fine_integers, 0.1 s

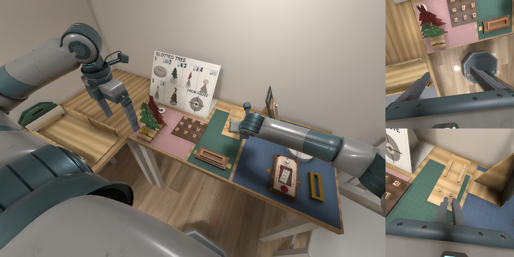R 682 101 49, 53 21 -82, 38 -93 0, 14. L 325 461 262, 0 0 -100, 0 -100 0, 128. Base. Camera 122 43 669, 56 33 -76, 51 -86 0
68175,10069,4917,-28402,-5543,-8903,1400,32487,46094,26233,31397,2,-33,12800,0,0,0

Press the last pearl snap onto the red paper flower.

66207,7086,7788,-28335,-5739,-8872,0,32480,46088,26237,31409,2,-23,12800,-6,14,3
